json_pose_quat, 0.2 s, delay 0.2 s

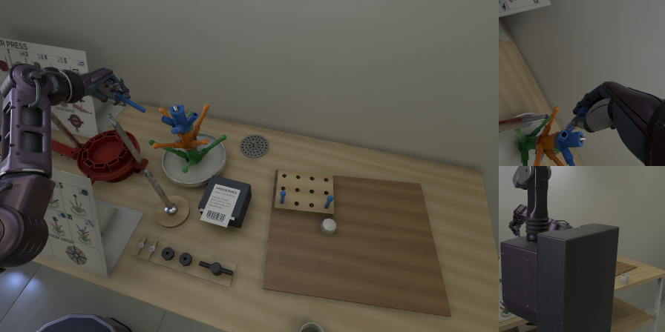R 647 -442 300, 15 -45 -88, 97 -9 21, 4, tips 12 30 105, 20 45 105, 5 49 107, -9 36 47, -19 35 43. Base. Camera 141 -792 747, 56 6 -83, 3 -100 -5
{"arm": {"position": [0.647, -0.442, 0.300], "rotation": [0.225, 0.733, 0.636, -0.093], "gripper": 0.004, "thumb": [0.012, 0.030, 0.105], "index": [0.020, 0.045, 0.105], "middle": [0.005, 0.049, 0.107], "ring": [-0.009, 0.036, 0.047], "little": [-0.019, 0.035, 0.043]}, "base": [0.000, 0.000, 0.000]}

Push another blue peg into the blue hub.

{"arm": {"position": [0.650, -0.467, 0.270], "rotation": [0.256, 0.704, 0.652, -0.117], "gripper": 0.000, "thumb": [0.011, 0.040, 0.102], "index": [0.019, 0.043, 0.105], "middle": [0.005, 0.039, 0.102], "little": [-0.018, 0.035, 0.044]}}
